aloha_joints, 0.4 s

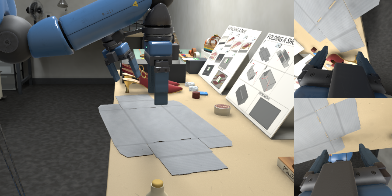R joints -7 25 90 0 -114 3, 574 -158 962, 2 0 -100, 6 -100 0, 94. L joints 17 1 107 0 -85 -139, 510 345 897, 39 11 -91, -79 55 -26, 89. Torso joints 733. Camera 493 -896 1158, 7 96 -27, 100 -7 2
[0.292, 0.024, 1.870, 0.001, -1.478, -2.430, 0.94, -0.115, 0.442, 1.562, 0.001, -1.984, 0.060, 1.00, 0.733]

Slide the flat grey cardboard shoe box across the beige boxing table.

[0.160, -0.016, 1.780, -0.046, -1.218, -1.757, 0.21, -0.138, 0.364, 1.562, -0.004, -1.745, -0.395, 0.35, 0.733]
